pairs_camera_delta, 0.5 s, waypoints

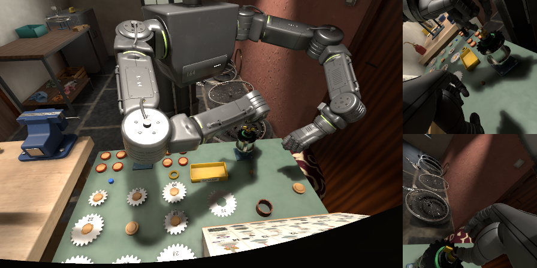R 189 -47 698, 5 58 81, 51 -72 48, 24, tips 13 21 105, 20 58 105, 6 58 105, -8 34 55, -18 33 50. L 325 56 650, 0 75 66, 99 -8 8, 19, tips 14 -18 91, 14 -61 92, 5 -36 62, -9 -33 55, -18 -33 50. Base. Camera 1404, 0 -75 -66

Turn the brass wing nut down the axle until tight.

R: position x=+1 y=-1 z=+0 rotation rx=+2.3 ry=-0.3 rz=-1.1 grip=-1 thumb thumb_x=+6 thumb_y=+3 thumb_z=+0 index index_x=+0 index_y=+5 index_z=+0 middle middle_x=+0 middle_y=+2 middle_z=+1 ring ring_x=+0 ring_y=-1 ring_z=+1 little little_x=+0 little_y=+0 little_z=-1 | L: position x=+0 y=+0 z=+0 rotation rx=+0.0 ry=+0.0 rz=+0.0 grip=-1 thumb thumb_x=+0 thumb_y=+0 thumb_z=+0 index index_x=+0 index_y=+0 index_z=+0 middle middle_x=+0 middle_y=+0 middle_z=+0 ring ring_x=+0 ring_y=+0 ring_z=+0 little little_x=+0 little_y=+0 little_z=-1 | base forward=+0 left=+0 turn_left=+0.0
